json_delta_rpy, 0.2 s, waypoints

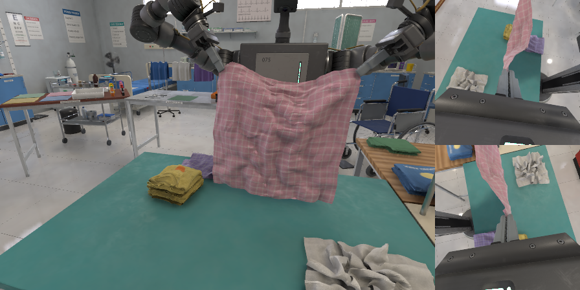R 504 -191 1223, 14 54 -83, 99 -11 10, 2. L 532 182 1222, 4 -72 -69, -99 4 -10, 2. Base. Camera 1242 -55 1277, -91 -18 -37, -19 98 0

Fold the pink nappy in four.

{"right": {"position": {"x": -8.7, "y": -0.6, "z": -1.2}, "rotation": {"roll": 0.6, "pitch": 1.0, "yaw": 0.0}, "grip": 0.01}, "left": {"position": {"x": -7.6, "y": 1.4, "z": -1.2}, "rotation": {"roll": 0.1, "pitch": 1.0, "yaw": 0.0}, "grip": 0.00}}
